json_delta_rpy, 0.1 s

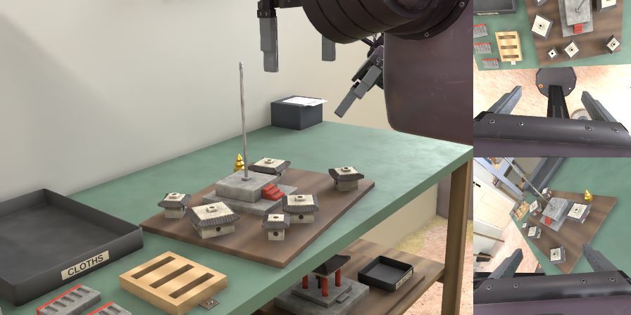R 463 -246 994, 3 79 -61, 75 -42 -52, 110. L 299 72 1138, 0 0 -100, 0 -100 0, 110. Base. Camera -252 654 1249, 74 -60 -31, -64 -76 -5

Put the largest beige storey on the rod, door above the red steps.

{"right": {"position": {"x": 3.5, "y": 16.1, "z": -7.3}, "rotation": {"roll": -0.4, "pitch": -3.1, "yaw": 5.0}}}
